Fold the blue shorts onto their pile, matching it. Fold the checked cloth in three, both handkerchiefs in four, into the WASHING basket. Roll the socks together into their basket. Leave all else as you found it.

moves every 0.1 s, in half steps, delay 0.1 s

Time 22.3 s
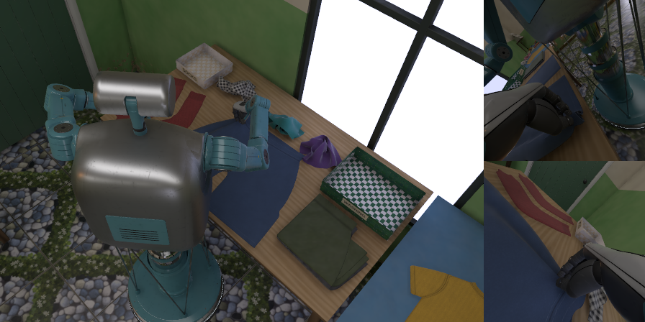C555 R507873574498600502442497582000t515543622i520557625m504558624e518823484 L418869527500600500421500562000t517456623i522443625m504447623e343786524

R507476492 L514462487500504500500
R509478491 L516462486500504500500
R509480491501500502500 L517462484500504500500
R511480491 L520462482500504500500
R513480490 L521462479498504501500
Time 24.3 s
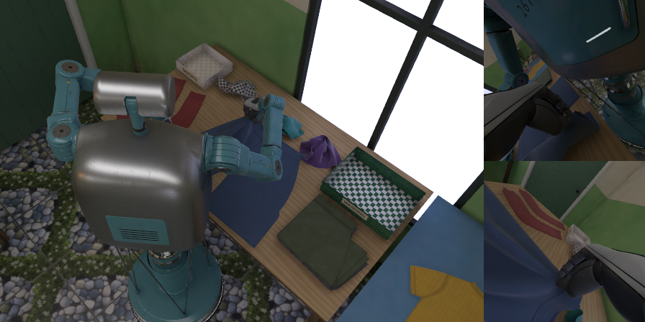C555 R517857564495600507442491581000t516543622i520557625m505558624e529823473 L439837507500600500429500570000t517456623i522443625m504448623e356768532

hold
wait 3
R502500504 L504500500500502500500
R504502505503500501500 L509500500500504500500
R508504507503500503500 L514500502500506500500
R510506508503500503500 L517498503500506500500
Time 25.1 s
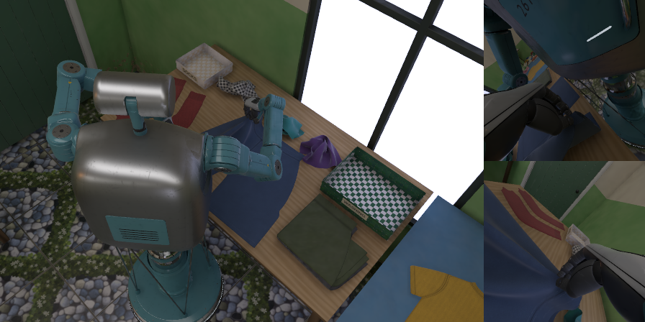C555 R518858565495600508442490581000t516543622i520557625m505558624e528823473 L440838507500600500430500572000t517456623i522443625m504448623e357769532

R511506510503500503500 L518498501500508500500
R509506511503500503500 L516500501500508500500
R509504509503500501500 L514500502500506500500
R505504506503500501500 L510500502500504500500
R503502503
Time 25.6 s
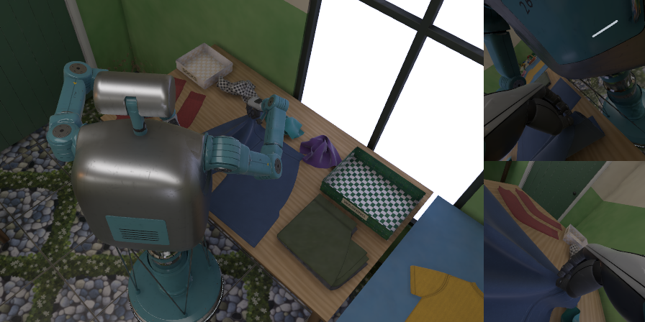C555 R520859567492599511443486581000t516543622i520557625m505558624e528823475 L444837508500600500435500576000t517456623i522443625m504448623e363770533

L503500501m501508496
hold
L500500500
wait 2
B498498501
B492492503
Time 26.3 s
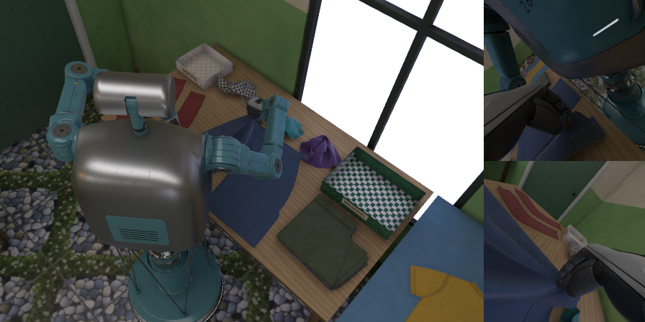C555 R520859567492599511443486581000t516543622i520557625m505558624e528823475 L445837508500600500435500576000t517456623i522443625m504448623e363771532

B483484507
B475476510
B469469513
B463463515
B459458517
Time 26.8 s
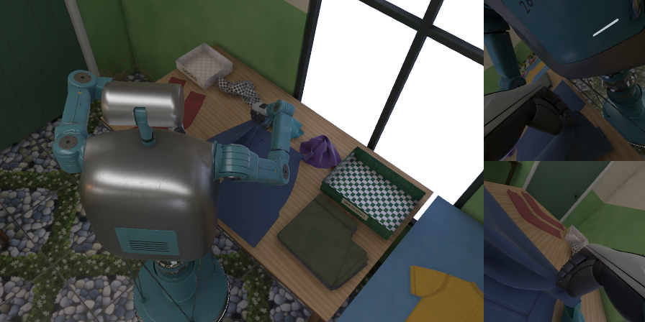C555 R526859559492599511440486579000t516543622i520557625m505558624e536822467 L452837497500600500433500574000t517456623i522443625m504448623e369771519

B457456519
B456455519
B456455519
B457457518
B460461517
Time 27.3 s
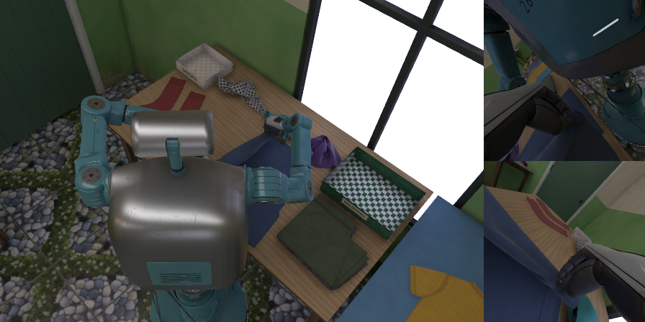C555 R541859538491599510434486574000t516543622i520557625m505558624e561822445 L472837470500600500427500569000t517456623i522443625m504448623e390771483

B465465515
B472471512
B479478509
B486486506
B493494503
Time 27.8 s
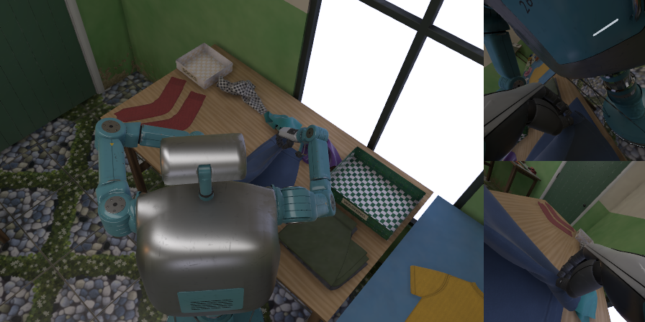C555 R552859525490599510431486571000t516543622i520557625m505558624e574823435 L486837455500600500424500565000t517456623i522443625m504448623e402771466

hold
hold
hold
hold
hold
